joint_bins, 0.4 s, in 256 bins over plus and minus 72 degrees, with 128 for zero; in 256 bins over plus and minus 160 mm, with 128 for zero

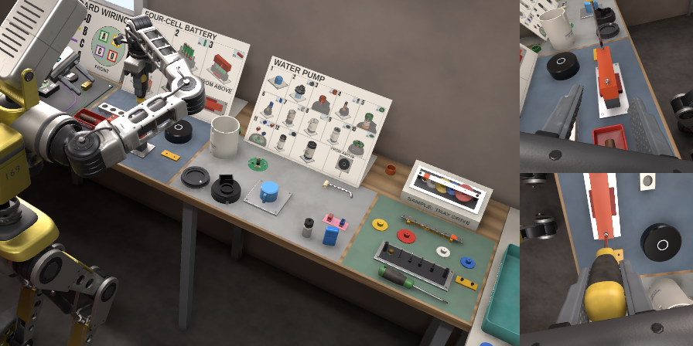R joints 105 22 -87 90 -76 98 -31, 443 -59 244, 0 0 -100, 98 18 0, 29. L joints 28 51 -21 104 -65 74 -85, 425 160 166, 5 -91 -42, -92 12 -37, 50. Torso joints 382. Base. Camera -790 -1109 1381, 67 33 -67, 53 -84 11

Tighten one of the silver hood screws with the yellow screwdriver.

123 127 134 127 124 132 38 1 128 128 128 128 128 128 128 117 128 128 128 128
